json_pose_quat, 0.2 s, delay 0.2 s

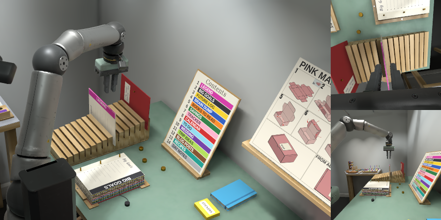R 397 -456 278, 4 5 -100, 4 100 5, 16. Camera -1069 356 1282, 68 -49 -54, -56 -83 6
{"arm": {"position": [0.397, -0.456, 0.278], "rotation": [0.020, 0.022, 0.999, 0.025], "gripper": 0.016}}

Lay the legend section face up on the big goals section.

{"arm": {"position": [0.420, -0.460, 0.271], "rotation": [-0.001, -0.004, 1.000, 0.001]}}
